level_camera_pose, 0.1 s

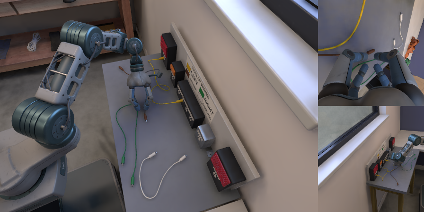R -78 707 456, 10 73 -67, -63 -48 -61, 30, tips 0 -24 157, 24 0 158, 0 24 157, -24 0 157. Base. Camera 1556, 0 84 54, 100 0 0
R481677364510573433437452439030t500500500i500500500m500500500r500500500 B500500500

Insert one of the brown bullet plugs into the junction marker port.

R481677363512572432439451438030
